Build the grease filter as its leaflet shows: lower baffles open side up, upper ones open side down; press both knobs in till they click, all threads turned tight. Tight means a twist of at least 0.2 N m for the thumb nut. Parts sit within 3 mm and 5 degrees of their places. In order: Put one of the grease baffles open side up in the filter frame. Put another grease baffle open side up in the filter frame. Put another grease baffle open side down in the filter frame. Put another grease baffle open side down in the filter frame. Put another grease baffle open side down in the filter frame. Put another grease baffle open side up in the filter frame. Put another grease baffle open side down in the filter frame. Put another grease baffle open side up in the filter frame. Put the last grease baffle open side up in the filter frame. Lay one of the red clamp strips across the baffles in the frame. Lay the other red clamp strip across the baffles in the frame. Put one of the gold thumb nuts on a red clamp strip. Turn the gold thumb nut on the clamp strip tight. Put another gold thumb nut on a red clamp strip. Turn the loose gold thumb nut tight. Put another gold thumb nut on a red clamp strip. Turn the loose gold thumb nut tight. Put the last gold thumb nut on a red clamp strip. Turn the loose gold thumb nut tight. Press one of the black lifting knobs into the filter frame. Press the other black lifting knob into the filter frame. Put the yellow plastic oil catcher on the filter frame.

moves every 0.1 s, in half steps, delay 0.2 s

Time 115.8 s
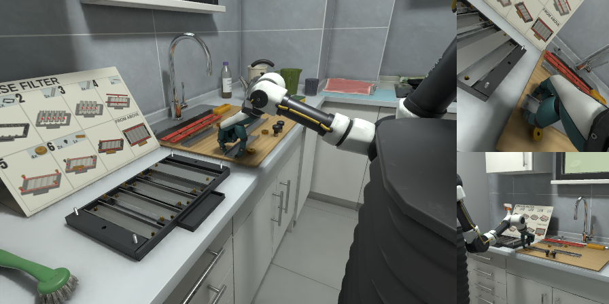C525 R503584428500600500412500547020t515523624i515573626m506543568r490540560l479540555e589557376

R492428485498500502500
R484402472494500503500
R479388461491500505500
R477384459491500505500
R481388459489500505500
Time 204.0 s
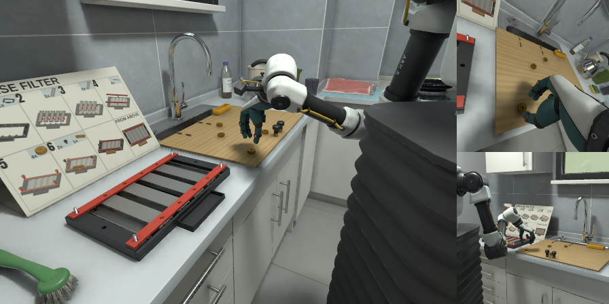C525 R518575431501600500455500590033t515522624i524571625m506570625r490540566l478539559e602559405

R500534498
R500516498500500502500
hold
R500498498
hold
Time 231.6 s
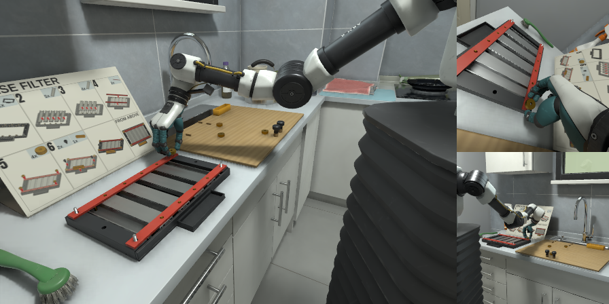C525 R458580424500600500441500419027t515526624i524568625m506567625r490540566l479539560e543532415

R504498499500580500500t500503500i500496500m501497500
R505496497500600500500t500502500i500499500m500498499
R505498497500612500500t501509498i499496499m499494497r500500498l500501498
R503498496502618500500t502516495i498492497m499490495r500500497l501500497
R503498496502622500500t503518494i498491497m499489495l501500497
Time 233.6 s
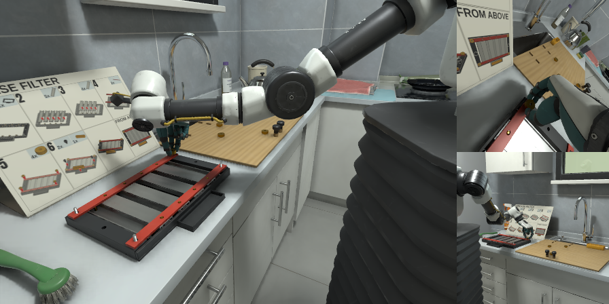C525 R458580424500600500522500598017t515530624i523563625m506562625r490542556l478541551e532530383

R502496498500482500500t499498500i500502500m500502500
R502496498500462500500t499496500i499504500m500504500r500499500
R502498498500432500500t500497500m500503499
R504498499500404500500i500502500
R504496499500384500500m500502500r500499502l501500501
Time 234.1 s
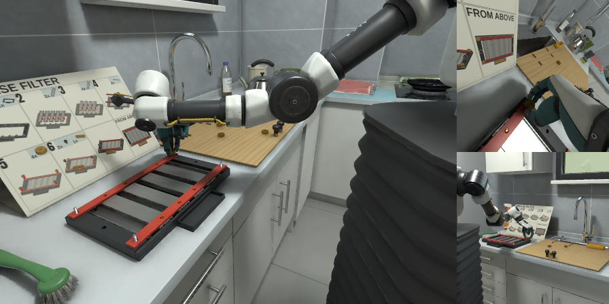C525 R458580424500600499510500599022t514528624i523565625m506564626r490542556l478541551e535533383

R504496501500374502500m500502500l501498502
R502496500500372502500i500501500r500499506l501499505
R502496500500374502500r500499504
R502496498500376502500l500500503
R502496498500376502500r500500502l500500502
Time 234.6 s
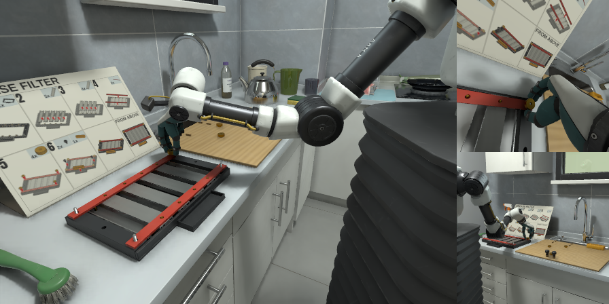C525 R458580424501600499428501569027t515526624i523567625m506568625r490541559l478539554e553548391

R502496500500380502500
R500494500498382500500r500500502l501500502
R500494500498386500500r500500502
R500494498498390500500l500500502
R500496500498398500500r500500502
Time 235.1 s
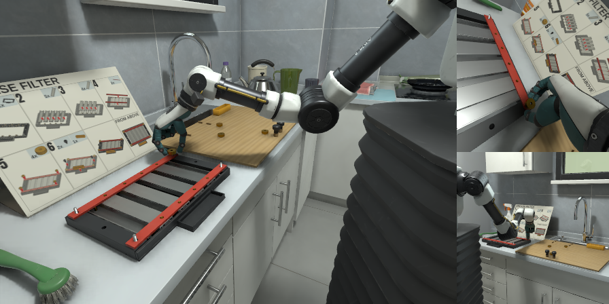C525 R458580424501600501403501477027t515526624i523568625m506568625r491540563l478539558e556546410

R502494498496426499500l500500501
R502492498496462499500
R505494497498488500500
hold
R502496498
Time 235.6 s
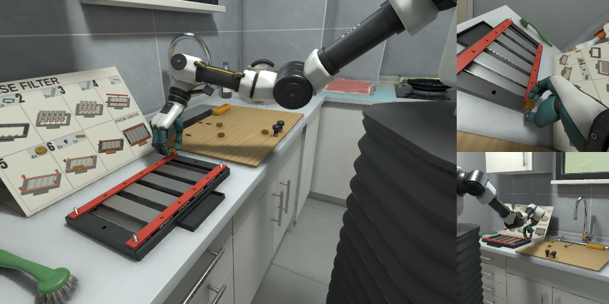C525 R458580424500600500441500420027t515526624i523568625m506568625r491540566l479539560e543532415

hold
hold
hold
R502496498502504500500t500501500i500498500m500498500
R502496498502510500500t500504500i500496500m500495500
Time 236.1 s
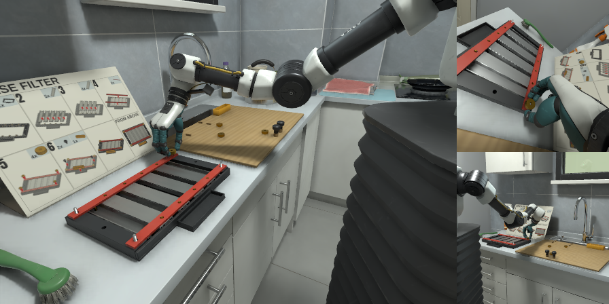C525 R458580424500600500441500419027t515526624i523568625m506568625r491540566l479539560e543532415

R504496499500528500500i500496500
R505496497500550500500t500504500i500495500m500495500
R504498499500578500500t500504500i501500500m500498500
R502498498500600500500t501501500i500498500m500498499
R504498499500612500500t502509497i499495498m499494497r499500499l500500498
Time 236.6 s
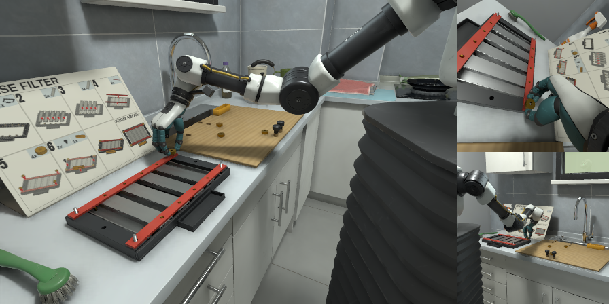C525 R458580424501600500424501435020t514529624i524564626m507564626r491540566l479539560e548536416

R503498496502618500500t502516495i498491497m499490496r500500497
R503498496502622500500t502518494i498489497m499489496l501500497
R503496496502626500500r500500497
R503496496502626500500r500500497l501501497
R501496496502628498500
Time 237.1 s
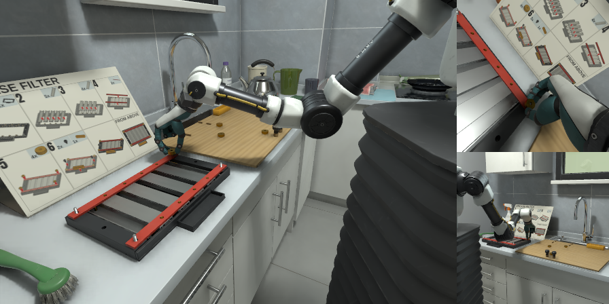C525 R458580424500600499402501522017t515531624i524564625m506563625r490540563l479539557e558549404

R500496498502626498500r500500497l500500498
R500496498502628498500r500500497l500500498
R500496498502618498500
R500496498502608498500t502518494r500501498l500501498
R502496498502592498500
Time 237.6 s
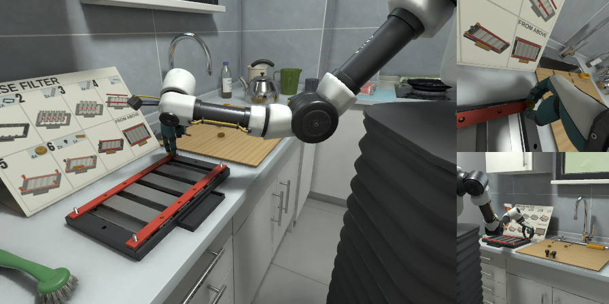C525 R458580424500600499469501595017t515531624i524563625m505562625r491540559l479540554e547545386

R502494498500560498500
R502494498500528498500r499501499l500501499
Rt502515495i499492497m501493497
Rt502512497i499494498m501494498r499501499l500501499
Rr500501499
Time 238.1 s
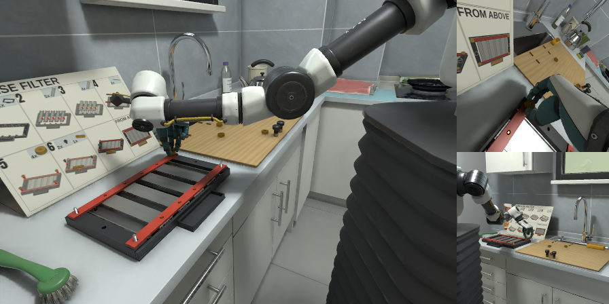C525 R458580424500600500522500598017t514531624i523563625m505562625r490541557l478541552e532530383

R502496498500498500500t501507498i499497499m499497499
R502496498500496500500t500501500i500499500m499500500r500500501
R502496498500482500500t500498500i500502500m499502500r500499501
R502496498500462500500t500496500i500504500m500504500
R504498499500432500500
R504498499500402502500t500498500i500503500m500503500l500499501
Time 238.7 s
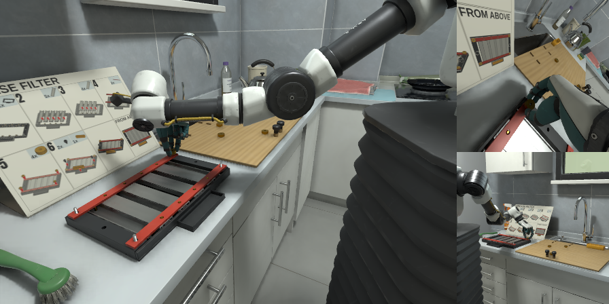C525 R458580424500600500518500598020t514529624i524564626m506564626r490542557l478542551e533531383

R504498499500384502500r500500503l501498503
R504496501500376502500m500501500r500499504l501497504
R502496498500374500500r500501505l501499505
R502496500500372500500r500500505l500499503
R500496498500374502500t501500500r500500504l500499503
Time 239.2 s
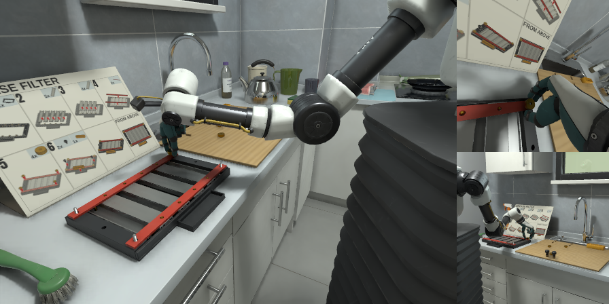C525 R458580424501600499444501583027t514526624i524568625m506567626r490541559l479540554e550547388

R500496500500378502500r500499503l500500502
R500494498498380502500l500500502
R502494498498382502500r500500501
R502494498498384500500r500500501
R500496500498390500500
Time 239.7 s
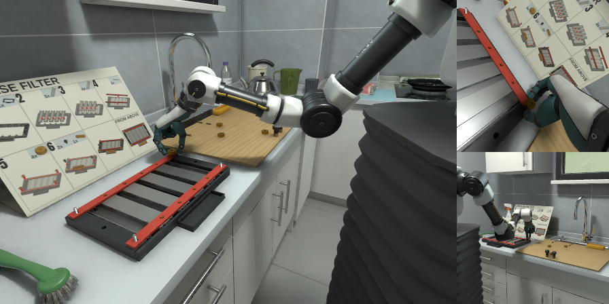C525 R458580424501600501400501496027t515526624i524568625m506568626r490540565l479539558e557548406

R500494500496396499500
R500494498496426499500
R502492498498462502500
hold
R504494499500498500500
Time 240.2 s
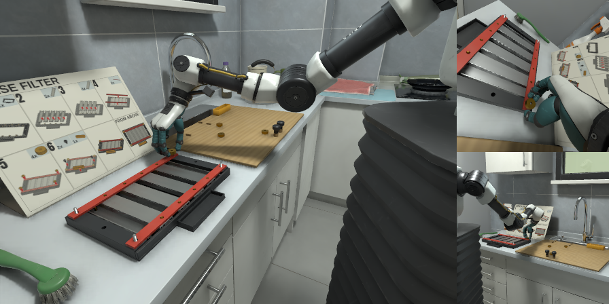C525 R458580424500600500437501422027t515526624i524568625m506568626r490540566l478539559e544533415

hold
hold
R501498496500504500500t500504500i500495500m501495500
R500496498500510500500
R502496498500528500500t500504500i500495500m500494500
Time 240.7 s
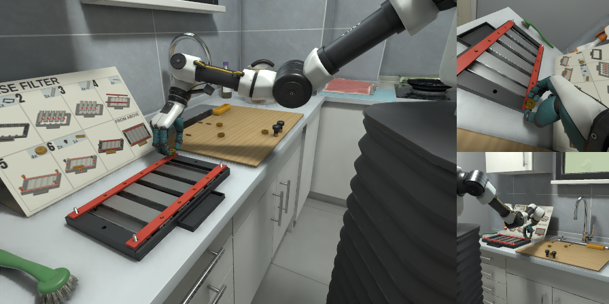C525 R458580424500600500441500419027t515526624i524568625m506568626r490540566l478539559e543532415

R502496498500550500500t500504500i500495500m500494500
R505498497500580500500t500503499i499497499m500497499
R505498497500600500500t501510497i499494498m500495497r500500498l501501499
R505498497500612500500t502518494i498492497m499492495r500500497l501501497
R502496498502618500500t503519494i499491497m499490495
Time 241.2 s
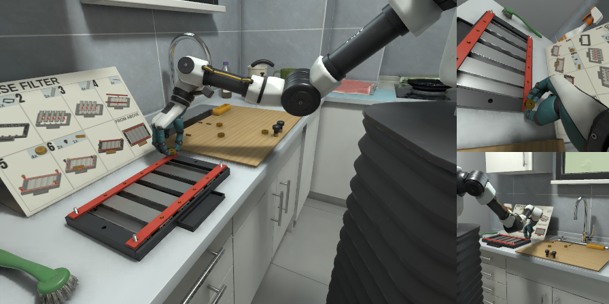C525 R458580424501600500420500441019t515529625i524563626m507563627r490540566l478539559e550539415

R503496496502622500500i498490497m499489496r500500497
R503496496502624500500r500500497l500500498
R501496496502626500500l500500498
R501496496502628498500i498489497r500500497l500500498
R501496496502628498500l500501498
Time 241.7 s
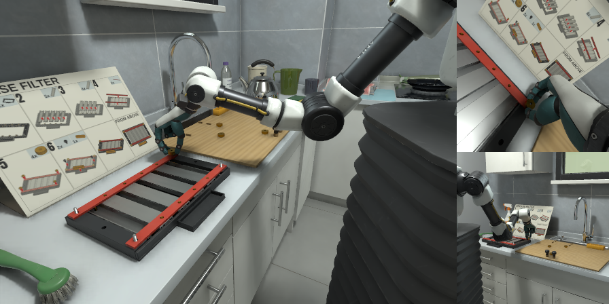C525 R458580424500600499405500532017t515531624i524563625m506562625r490540562l479540556e557550399

R501496496502626498500t502518494r500501497l500501498
R501496496502616498500
R501494496502606498500m500491496r500501498l500501498
R501496496500592498500
R503494496500562498500
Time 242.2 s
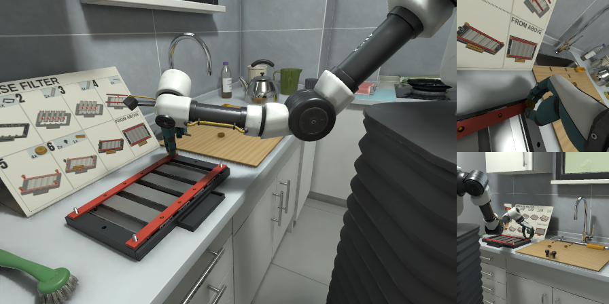C525 R458580424499600499478501597017t515530624i523562626m506562625r490541558l478541553e543541385

R503494496r499501499
hold
Rt502513496i499493497m500493497
R503496496500500500500r500501499
hold
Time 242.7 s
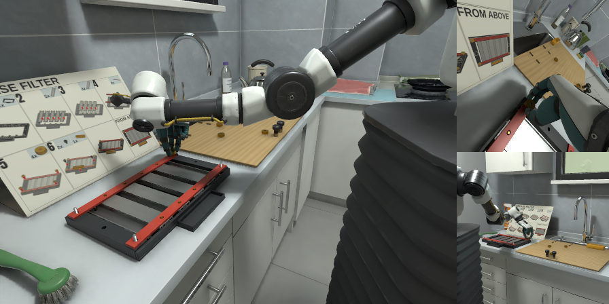C525 R458580424500600500521500598017t515530624i523562626m506562625r490542556l478542551e532530383

hold
R500496498500498500500t501507498i499496499m500496498
R500496498500492500500t500501500i500499500m500499500
R502496498500472500500t500498500i500502500m500502500
R502496498500448500500t500496500i500504500m500504500
R502496498500418500500
R504496499500396500500t500498500
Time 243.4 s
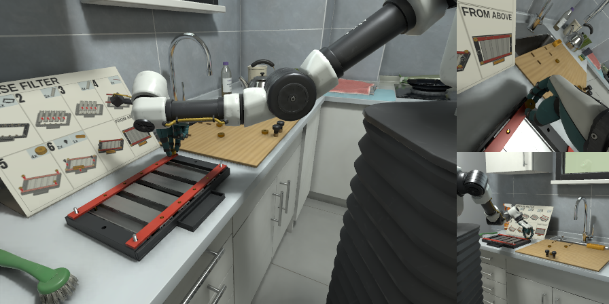C525 R458580423500600500515500599020t515529624i524564625m506563626r490543556l478542551e534532383

R506496501500382500500
R504496501500376502500m500502500r500500503l500499503
R502496500500374502500r500499504
R502496500500374502500t500499500r500498507l501498506
R502496500500376502500
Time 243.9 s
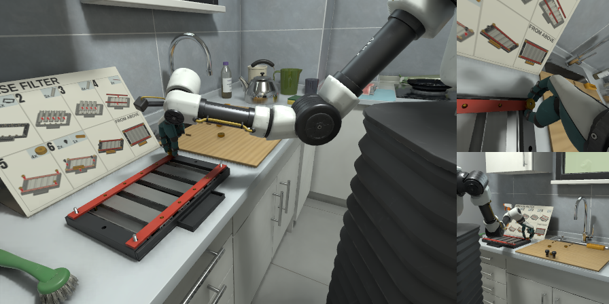C525 R458580424501600499437501578026t515526624i523567625m506567626r490543556l478541551e551547389

R500496500500378502500r500500504l500500503
R502496498498380500500i500501500r500500502l500500502
R500494500498382500500r500500502l500500502
R502494500498388500500
R500496500498394500500r500500502
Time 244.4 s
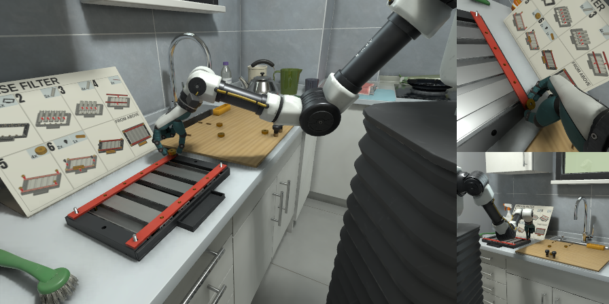C525 R458580424501600501401501487028t515526624i523568625m506569626r490541564l478540558e557547408

R502496498498406500500
R502494498498440500500
R502494498498472500500
hold
hold
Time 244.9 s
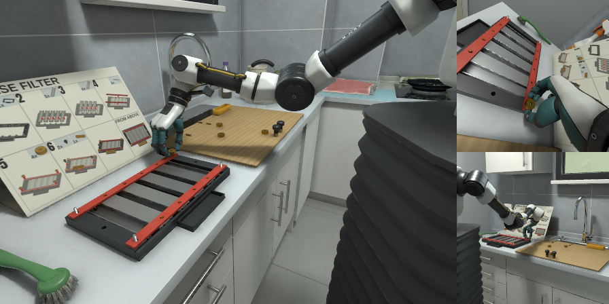C525 R458580424500600501439501421028t515526624i523568625m506569626r490541566l478539559e544533415

R504494499500502500500i500499500m501498500
R502496498500504500500t500504501i500495500m501494500
R504496499500510500500
R502496498500528500500t500504500i500495500m500494500
R504496499500550500500t500505500i500495500m500499500
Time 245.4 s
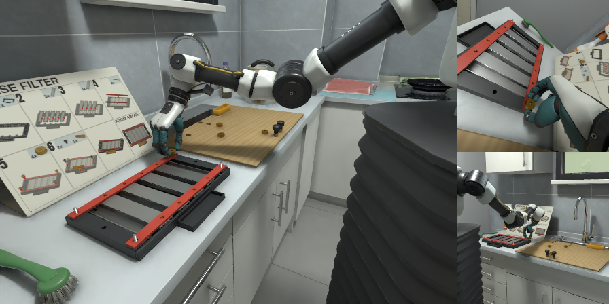C525 R458580424500600500441500419026t515526624i523567625m506567626r490541566l478539559e543532415

R504498499500576500500t500501500i500499500m500498499
R504498499502596500500t502509498i499496499m499495498r500500499
R504498499502610500500t503515495i499492497m499490496r500500497l501500498
R502498498500618500500t503520493i498489496m499488495
R503496496500622500500r500500497l501500497
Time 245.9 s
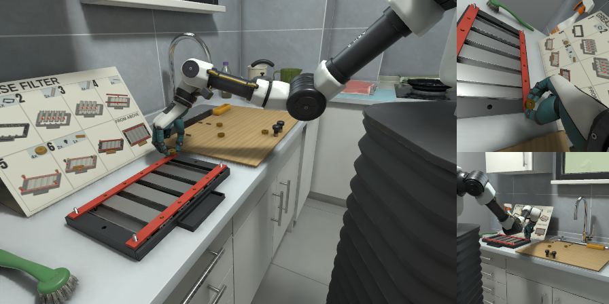C525 R458580424501600500411501454019t514530625i524564626m507564626r490541566l478539559e553542414

R503496496502624500500r500500497
R503496496502626500500l500500498
R501496496502628498500r500500497l500500498
R500496498502628498500
R500496498502628498500t501518494r500500497l500501498
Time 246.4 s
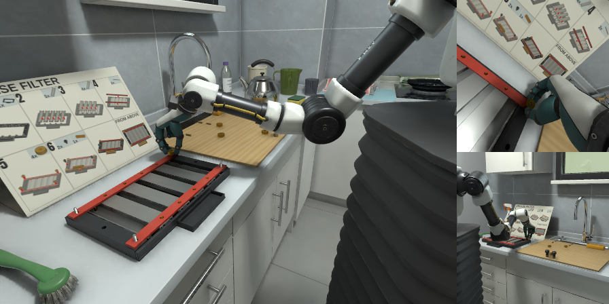C525 R458580424500600499413501549017t515532624i524563625m506563625r490541562l479540556e556550396

R500496498502618498500
R500494498502604498500m500491496r500501497l500501498
R502494498502592498500
R502494498502564500500
R502494498500532500500r499501499l500501499
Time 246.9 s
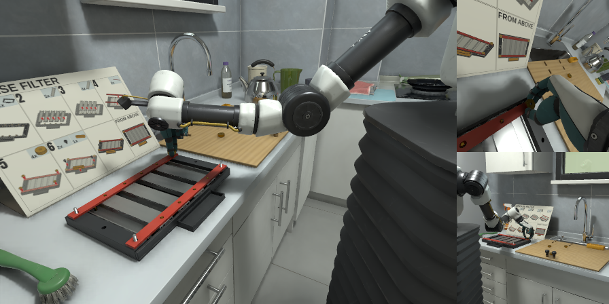C525 R458580424500600499493501600017t514531624i524563625m506562625r490541558l479541553e539538384

R502494498500508500500
hold
hold
R502496498500498500500t501512497i499494499m500494498
R502496498500490500500t500502500i500499500m500499500
